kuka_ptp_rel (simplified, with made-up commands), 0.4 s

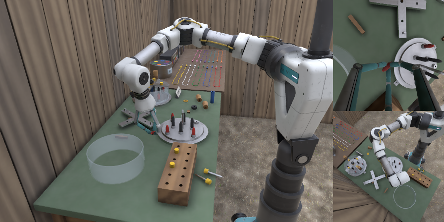R joints 109 33 -118 86 -78 88 40, 532 -183 61, -15 -25 -96, -97 -13 19, 13, tips 0 -14 199, 9 6 198, -12 7 199. Torso joints 305. Base. Camera 489 738 625, -2 -89 -45, -100 3 -2

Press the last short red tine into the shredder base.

PTP_REL {A1 0.04, A2 11.28, A3 5.04, A4 12.05, A5 1.02, A6 -9.56, A7 -0.33}
GRIP(0.6)
